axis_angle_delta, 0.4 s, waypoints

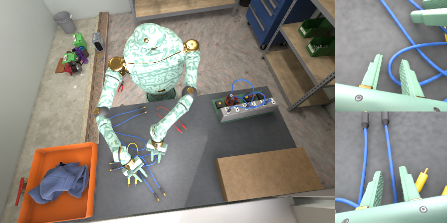R 760 -239 16, 58 32 -75, 49 -87 1, 28. L 682 -147 16, 53 -29 -80, -49 -87 -1, 30. Base. Camera 903 -52 1028, -45 4 -89, 23 97 -7

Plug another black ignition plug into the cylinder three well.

right position: 0.0 0.0 0.0; gripper: 0.0
left position: -0.1 0.0 0.0; rotation: -1.00 -0.06 0.01 0.5; gripper: 0.0
base: 0.0 0.0 0.0
